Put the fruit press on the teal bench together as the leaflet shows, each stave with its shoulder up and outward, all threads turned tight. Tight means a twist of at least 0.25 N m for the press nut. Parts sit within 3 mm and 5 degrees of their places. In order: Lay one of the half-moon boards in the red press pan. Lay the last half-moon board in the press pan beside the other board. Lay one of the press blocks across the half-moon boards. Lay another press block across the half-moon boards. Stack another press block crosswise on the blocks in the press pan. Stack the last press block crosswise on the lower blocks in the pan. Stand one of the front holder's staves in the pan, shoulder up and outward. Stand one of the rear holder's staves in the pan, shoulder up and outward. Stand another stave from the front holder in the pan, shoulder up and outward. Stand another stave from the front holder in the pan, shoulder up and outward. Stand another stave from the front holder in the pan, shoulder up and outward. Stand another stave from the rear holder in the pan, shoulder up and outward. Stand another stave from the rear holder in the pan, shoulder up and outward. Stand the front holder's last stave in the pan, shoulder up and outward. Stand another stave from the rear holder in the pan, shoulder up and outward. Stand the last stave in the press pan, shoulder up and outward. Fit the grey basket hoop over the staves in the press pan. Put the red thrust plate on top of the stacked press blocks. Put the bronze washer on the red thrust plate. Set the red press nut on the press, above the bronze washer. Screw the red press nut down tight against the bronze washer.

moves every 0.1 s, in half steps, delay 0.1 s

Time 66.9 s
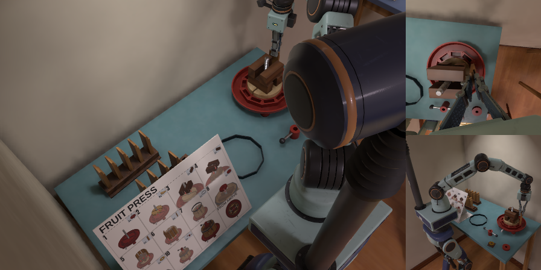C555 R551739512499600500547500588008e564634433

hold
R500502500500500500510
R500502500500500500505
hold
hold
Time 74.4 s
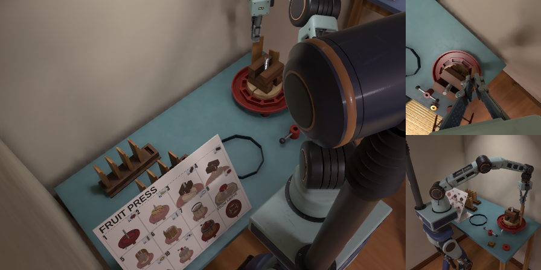C555 R533727519499600500489500599008e555639436

R505524480
hold
hold
R500500500
R498502499499500502500
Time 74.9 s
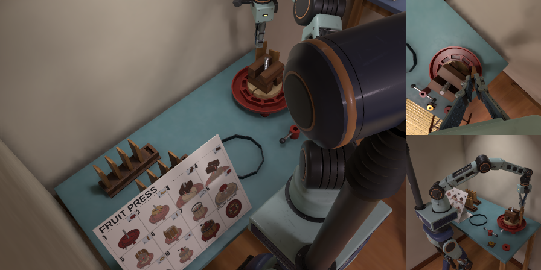C555 R536732517500600501486499599008e558637436

R500500500
hold
R500500494
R500500483e511486493
R500502481
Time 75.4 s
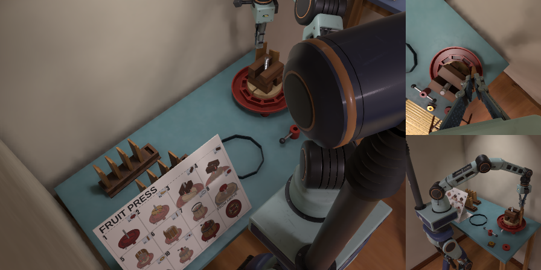C555 R536733516499600501486499599008e558637435

R501508490
R501514498
R501520498
R500520500498500499500
R499522502
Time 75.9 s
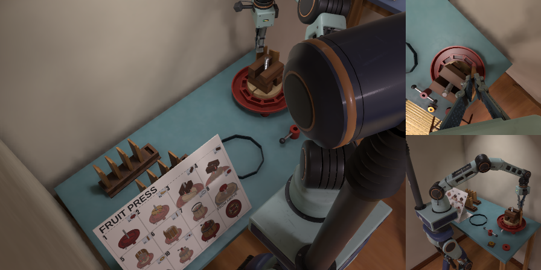C555 R536736514499600500486500599008e560636435

R499518502
R500512500
R500504500
R500502500
hold
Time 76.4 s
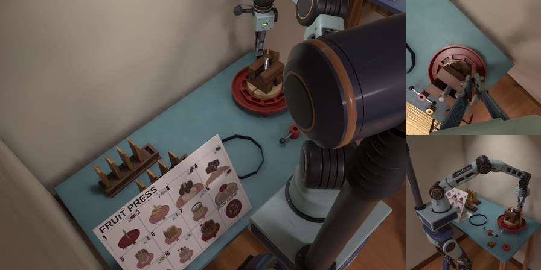C555 R536739514500600500486500599008e559638436

hold
R500500500500500500510
R500500500500500500505
hold
hold
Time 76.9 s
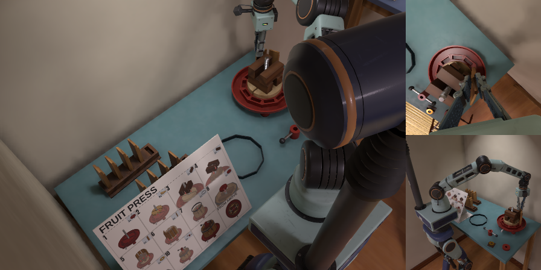C555 R536739514500600500486500599014e559638436

R500486500
R497462497500502500500
R483448477500506500500
R459456441498514499500
R438474412498520499500
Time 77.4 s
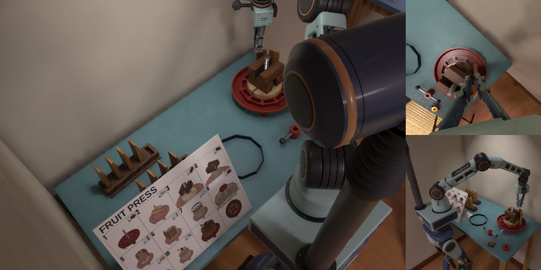C555 R534732511500600500489500599013e559634434

R427494400500524500500
R428506398500526500500
R425510395497526501500
R426510396497526501500
R425512395498526499500
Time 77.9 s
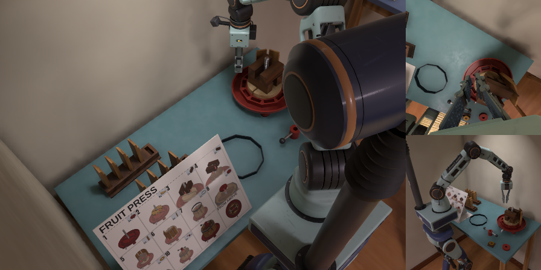C555 R514731484500600500513500599013e551616420

R425510395498526499500
R426510396497524501500
R426510396497526501500e465478462
R425510393498526499500e462482463
R425510395498526499500
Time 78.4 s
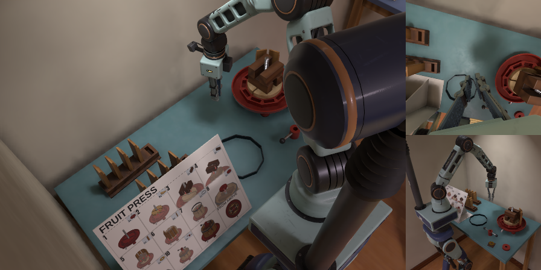C555 R496734458500600500534500594013e540607408

R425512393497526501500
R425512393497526501500
R425510393498526499500
R426510396500526500500
R427510400499524502500
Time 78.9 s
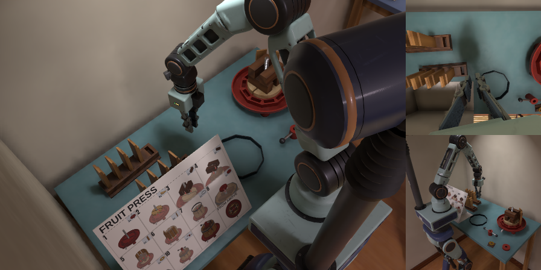C555 R474738427501600500558499582013e527605397

R438508412497520501500
R454508433498516499500
R473504461500510500500
R490502486499504502500
hold
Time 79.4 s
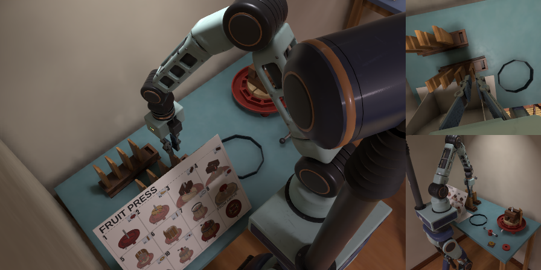C555 R461739409501600501569499572013e517605388

hold
R498514499500500500509
R498530499
R497536501
R497530503
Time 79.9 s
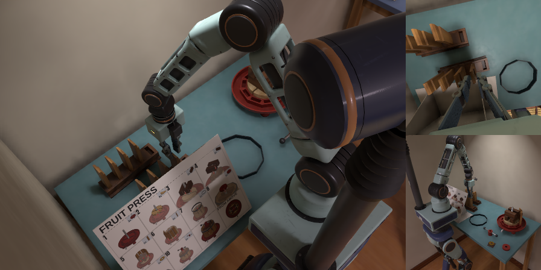C555 R461743409500600500569500572021e515607389

R499518502
R500506500
hold
hold
R500500500500500500478
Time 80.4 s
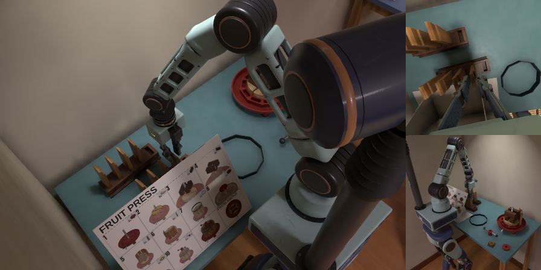C555 R461747409500600500569500572022e512609391

hold
hold
hold
hold
hold
